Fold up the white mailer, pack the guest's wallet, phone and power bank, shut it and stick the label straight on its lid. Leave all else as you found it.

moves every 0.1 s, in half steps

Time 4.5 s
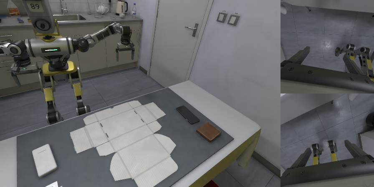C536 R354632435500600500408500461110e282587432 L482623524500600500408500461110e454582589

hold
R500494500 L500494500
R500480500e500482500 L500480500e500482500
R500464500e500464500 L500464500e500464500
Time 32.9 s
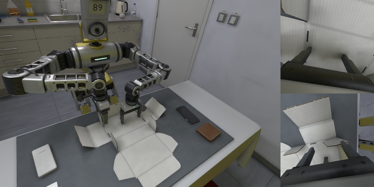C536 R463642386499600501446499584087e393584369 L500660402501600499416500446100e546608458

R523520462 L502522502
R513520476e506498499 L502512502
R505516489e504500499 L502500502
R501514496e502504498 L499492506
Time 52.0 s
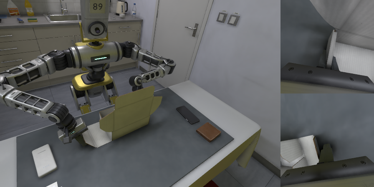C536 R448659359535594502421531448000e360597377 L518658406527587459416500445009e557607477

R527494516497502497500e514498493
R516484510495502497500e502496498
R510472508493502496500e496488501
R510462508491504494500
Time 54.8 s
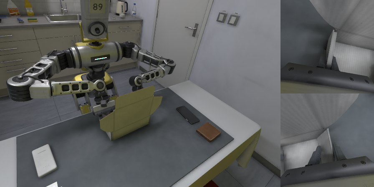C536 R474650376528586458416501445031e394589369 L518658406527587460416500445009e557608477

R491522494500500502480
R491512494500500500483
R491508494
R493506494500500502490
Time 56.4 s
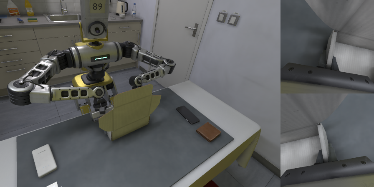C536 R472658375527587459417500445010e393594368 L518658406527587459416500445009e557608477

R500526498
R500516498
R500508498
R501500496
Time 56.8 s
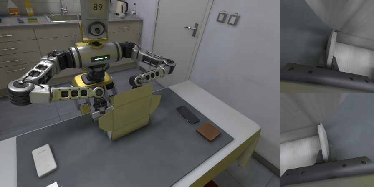C536 R471658375527588460417500445010e393594368 L518658406526587459416500445009e557608477

hold
R503500497
hold
hold
R503498497497500497515 L502502498498500498515
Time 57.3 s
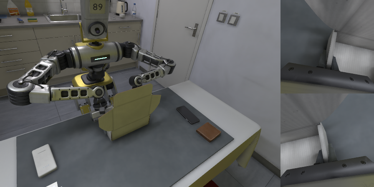C536 R471658375527587459417500445010e392594369 L518658406527587459416500445009e557608477

R501494496 L502496498
R500474498 L500476500
R500450500 L500452500
R496420501 L503420505e504456499
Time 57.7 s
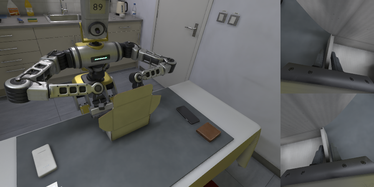C536 R471650375528587458417500445025e391591369 L518650406528587459416500445024e557605477

R484404499500500500540 L510402512500498500500e507444506
R452420487505500503540 L533416536500486502500e515456534
R415454475508498508540 L562446561499474504540e525474573
R391486466514498511500 L588476577501464504540e524488595
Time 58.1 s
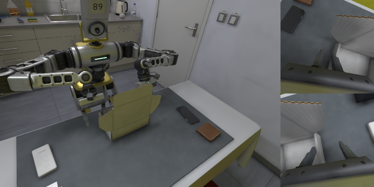C536 R458635371525589463417500444090e378584371 L528634416531587462424499435042e561596485

R380508461517496514500 L603496580503454505540e517496600
R376518460521496515500 L613506564503448507540e510500592
R373518462523496517500 L622510543503444507540
R371520461525496518500 L625514511503440507515
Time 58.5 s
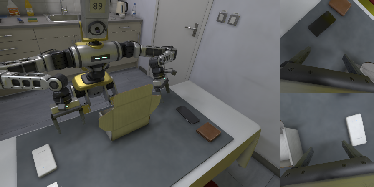C536 R430638363515596478419500441094e353587382 L554636428539590478456497410110e563595504

R371520461525496518500 L623514480503438507500
R379516463523496517500 L617514452503440507500
R391512466519496516500 L608514438503442507500
R421510476515496514500 L592514434501448506500e486498405
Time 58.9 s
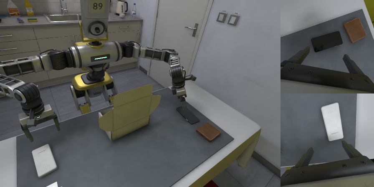C536 R405642355505600495421500439094e340591392 L578639418538592498500498400110e562597493

R450506485512498511500 L582510436501454504500e479492401
R469504491507498508500 L572508442502460502500
R485502495 L558508449500466502500
R494500499502500502500 L548506457500470502500
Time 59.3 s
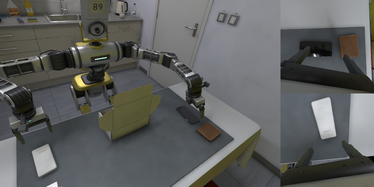C536 R400642354500600499421500438094e339592394 L593641407534594510530499405110e557596473

L539504463500474502500
R500502498 L527504471500478500500
L514502483500486500500
L504500491
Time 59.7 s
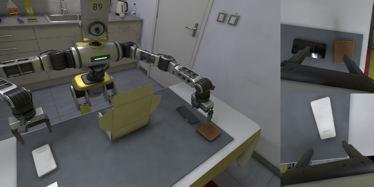C536 R400642353500600500421500438094e340592393 L599642403530594515543501410110e548594458

hold
L500500498500500498500
L500500498
hold
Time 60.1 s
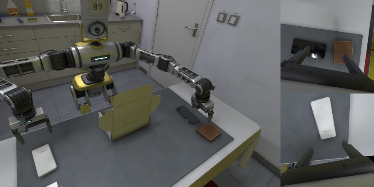C536 R400642353500600500421500438094e340592393 L599642402531594515543500410110e547594457

hold
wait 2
R500498502 L498498502
L497496503
hold
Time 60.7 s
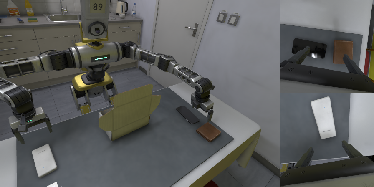C536 R400642354500600500421500438094e340592393 L598641403531594515543500410110e548594458

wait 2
B501500500
B503500500
B506500500
B508500500
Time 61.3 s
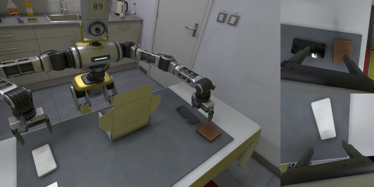C536 R400642353500600500421500438094e340592392 L599641402531594515543500410110e549594457

B508500500
B507500500
B504500500
hold
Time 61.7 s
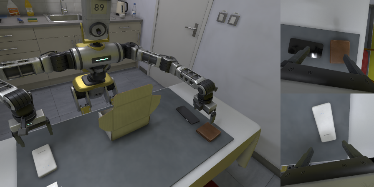C536 R402642350500600500421500438094e342592390 L601641399531594515543500410110e550594455

hold
B501500500
hold
B502500500
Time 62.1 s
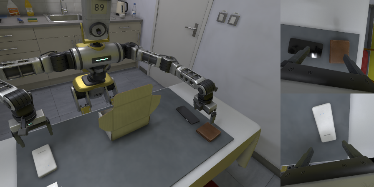C536 R402642350500600500421500438094e342592390 L601641399531594515543500410110e550594454

hold
B502500500
B503500500
B504500500
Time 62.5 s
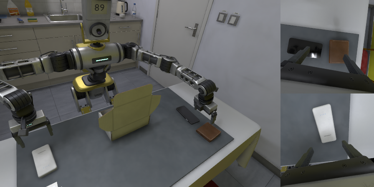C536 R403642349500600500421500438094e342592389 L601641398531594515543500410110e551594454

B504500500
B503500500
B504500500
B504500500
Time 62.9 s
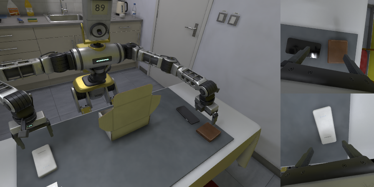C536 R403642348500600500421500438094e343592387 L602641397531594515543500410110e552594452

B505500500
B505500500
B505500500
B505500500
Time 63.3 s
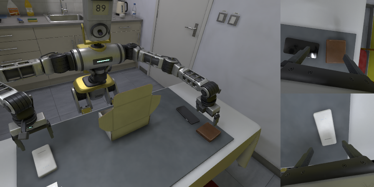C536 R405642346500600500421500438094e345592386 L603641395531594515543500410110e553594451

B505500500
B505500500
B505500500
B505500500
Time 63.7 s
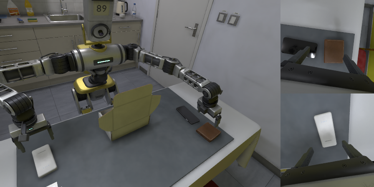C536 R406642344500600500421500438094e346592384 L604641393531594515543500410110e554594449

B505500500
B506500500
B506500500
B505500500
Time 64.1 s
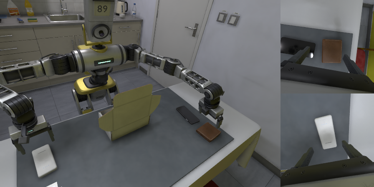C536 R407642342500600500421500438094e347592382 L606641391531594515543500410110e556594447

B505500500
B505500500
B505500500
B504500500
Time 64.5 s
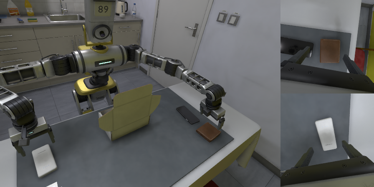C536 R408642340500600500421500438094e348592380 L607641389531594515543500410110e557594445

B504500500
B504500500
B504500500
B503500500
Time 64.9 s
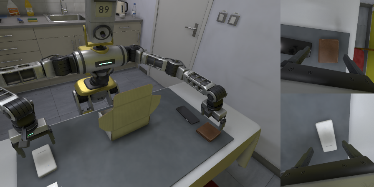C536 R409642339500600500421500438094e349592378 L608641388531594515543500410110e558594443

B503500500
B503500500
hold
B502500500
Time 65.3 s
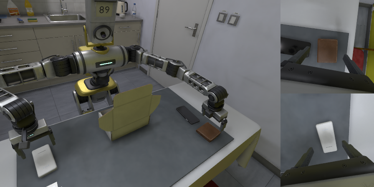C536 R410642338500600500421500438094e350592377 L609641387531594515543500410110e558594442

hold
hold
hold
hold
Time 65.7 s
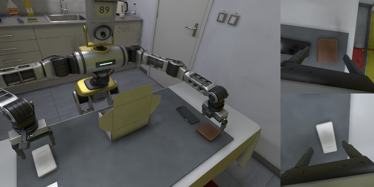C536 R410642337500600500421500438094e350592377 L609641387531594515543500410110e558594442

hold
hold
L502508500503498495500
L504518499505496489500
L509538498508494483500
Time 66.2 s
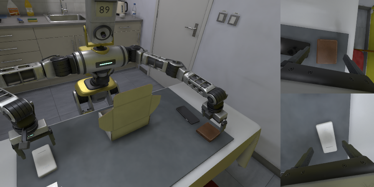C536 R410642337500600500421500438094e350592377 L609643386535592517544500410110e558595441

L511556498511494480500
L509566498507494485500
L506562499504496491500
L504544499
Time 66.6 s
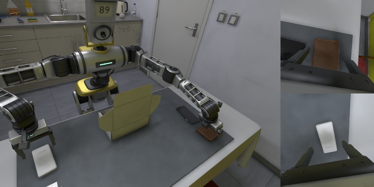C536 R410642337500600500421500438094e350592377 L611656386543587524548500412110e553602436

L500526498
L500510500
hold
L500500500
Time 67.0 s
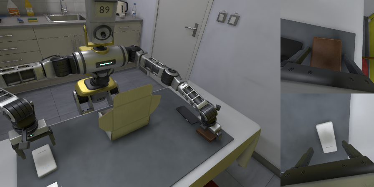C536 R410642337500600500421500438094e350592377 L611659386544586524548500412110e552604435

L500500500500500500471
L500500500
hold
hold
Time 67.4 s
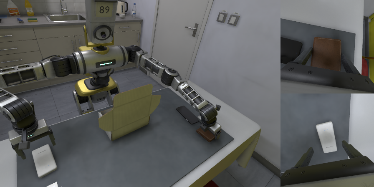C536 R410642337500600500421500438094e350592377 L611659386544586524548500412089e552604435

hold
L500494500
L500486500
L500468500
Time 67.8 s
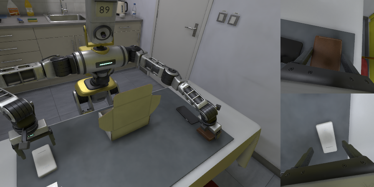C536 R410642337500600500421500438094e350592377 L611658386544586524548500412089e552603436

L500454500
L500444500
L500446500
L500460500
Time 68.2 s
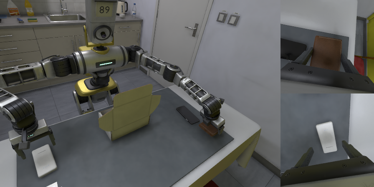C536 R410642337500600500421500438094e350592377 L611647386544587524548500412089e554598437

L500478500
L500492502
hold
hold
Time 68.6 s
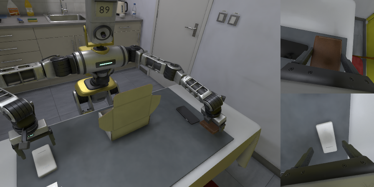C536 R410642337500600500421500438094e350592377 L611644386544586524548500412089e554597437

hold
B496500500
B486500500
B477500500
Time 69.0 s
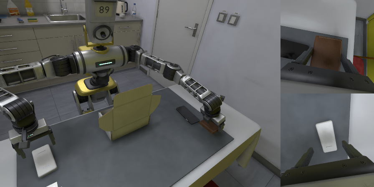C536 R409642339500600500421500438094e349592379 L610645388544587525548500412089e553597439

B476500500
L500498500 B486500500
hold
hold
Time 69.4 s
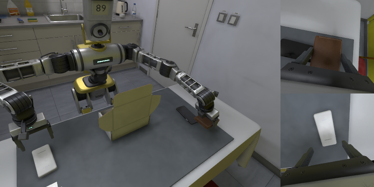C536 R405642345500600500421500438094e345592385 L606644394544586524548500412089e550597445

hold
L500498500
hold
hold
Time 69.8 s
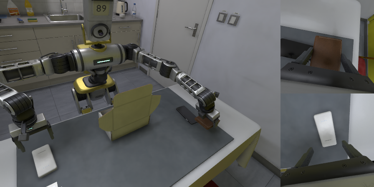C536 R405642345500600500421500438094e345592384 L606645393544587524548500412089e550597444

hold
hold
hold
hold
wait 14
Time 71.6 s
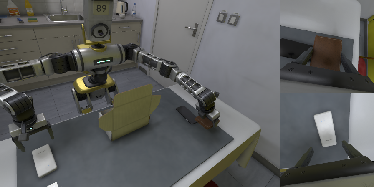C536 R405642345500600500421500438094e345592384 L606644393544586524548500412089e549597444

L494498509
L485496521
L473492539
L464490551
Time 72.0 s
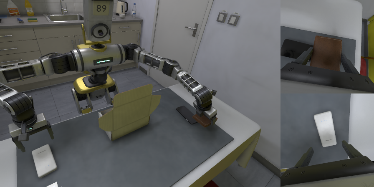C536 R405642345500600500421500438094e345592384 L603644398544586524548500412089e556598453

L458488562
L449486575
L440482585e536490590
L435480592e530466595
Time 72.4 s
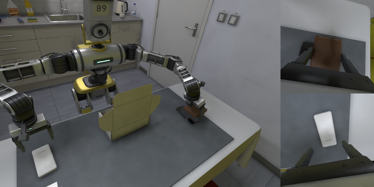C536 R405642345500600500421500438094e345592384 L592640414545586523548499412089e565599473

Re502500500 L427480597e521452591
L422480595e512446585
L415480588502500502500e504444573
L401482568502512502500e497446549
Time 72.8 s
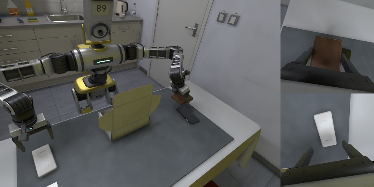C536 R405642345500600500421500438094e345592384 L576636434545586523547499412089e568588491

L390484543502528502500e493446523
L387488512502546500500e493456492
L389490484502560500500e494470464
L396494463502570502500e489474446
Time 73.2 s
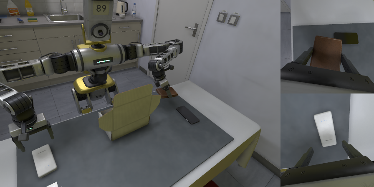C536 R405642345500600500421500438094e345592384 L552633438550586508517500401089e567579491

L403496450502572502500
L406496442500574500500
L409498439500574500500
L409500437500572502500
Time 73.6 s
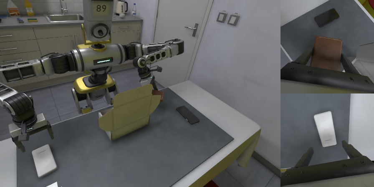C536 R405642345500600500421500438094e345592384 L531633426547586482463501407089e564575477

L406500434500572502500e477488438
L401500429500572500500e470490430
L398502422500568500500e471504426
L399506418500552502500
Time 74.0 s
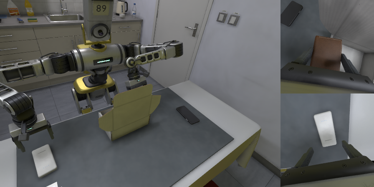C536 R405642345500600500421500438094e345592384 L510633411531587461421501438089e558574462

L403514419500534502500
L421538429498518500500
L445568445498508500500
L473586465
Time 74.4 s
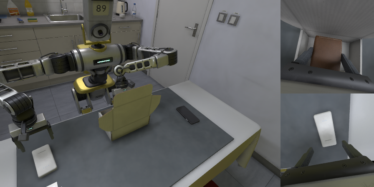C536 R405642345500600500421500438094e345592384 L493642397524587456412501452089e547579444

L493588484e487546477
L501570494
L501546496
L502526498
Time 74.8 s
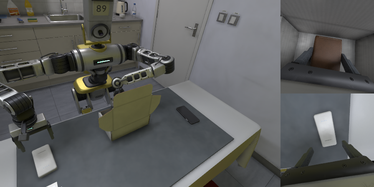C536 R405642345500600500421500438094e345592384 L492657394524586456412500453089e545588440

L502514500500500500519
L502508500
hold
L500500500
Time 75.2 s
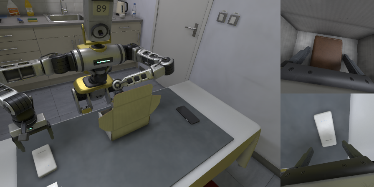C536 R405642345500600500421500438094e345592384 L493659394524586456412500453108e545589440

hold
hold
L500490500
L500478500
L500452502
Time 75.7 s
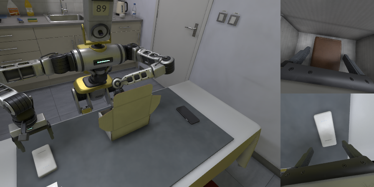C536 R405642345500600500421500438094e345592384 L493655395524586456412500453108e545588440

L499426504
L508408510502500500500e509444523
L522408521503500503491e523440542
L553434540505500503500
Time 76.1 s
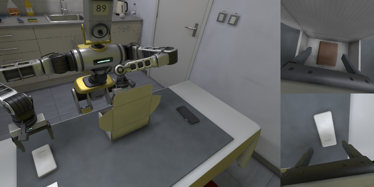C536 R405642345500600500421500438094e345592384 L496636398523587457412500453099e548577446

L579466558507500504500
L596490568511500505500
L601500571513500507500
L603504572515502507500e552522645
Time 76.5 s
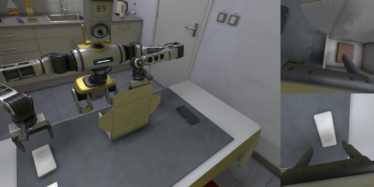C536 R405642345500600500421500438094e345592385 L517634413519591464412500453099e563578471

L605506572517502508500e532520644
L606506566517502508500
L610506559517502508500
L615510546519500508500
